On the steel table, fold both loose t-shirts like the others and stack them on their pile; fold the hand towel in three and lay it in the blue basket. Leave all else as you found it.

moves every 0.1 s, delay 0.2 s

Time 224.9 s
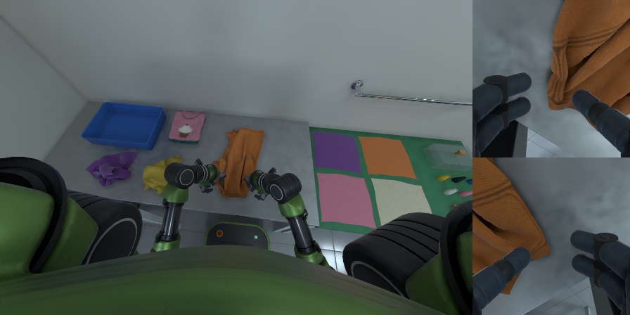C561 R516676306491600504572509431034t500473646i512525647m488525647e558654218 L472675313509600502588491547034t500527646i512475647m488475646e435653228 E505562

R511494552500491498500 L501494550500510501500
R510494554500491498500 L501495552500510501500
R510495554499491498500 L501496553500510502500
R510495554500491499500 L501496552500511502500
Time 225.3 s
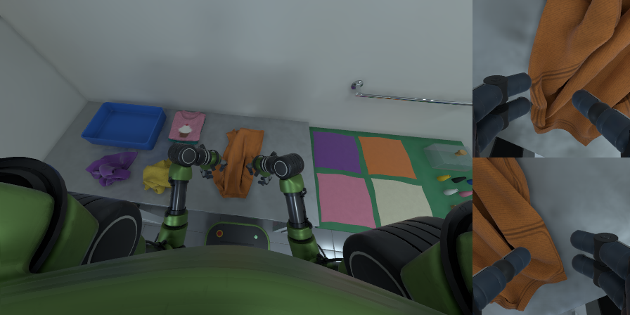C561 R520674323493600502580507440034t500473646i512525647m488525647e551657237 L472673329508600500593493536034t500527646i512475647m488475646e440657249 E505562

R510496553500491499500 L501497550500510502500
R509497550500491499500 L502497546501510501500
R508498547500491499500 L503498543501509501500
R508499545501492499500 L503499541501508500500
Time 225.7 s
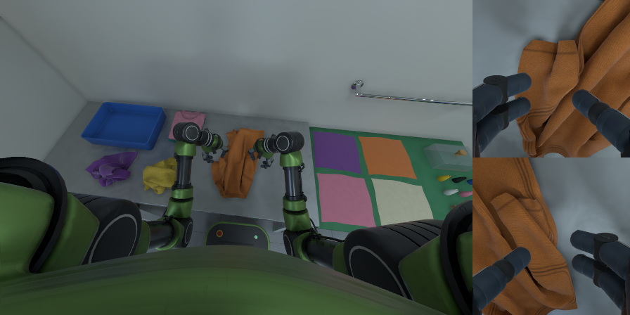C561 R524673341494600501586506449034t500473646i512525647m488525647e549656257 L473673347505600499597495524034t500527646i512475647m488475646e443656268 E505562

R507499544501492500500 L504500540501508500500
R508500544501493500500 L505501539501507500500
R507500544501493500500 L507501539501507500500
R507501544501493500500 L508502539501507500500
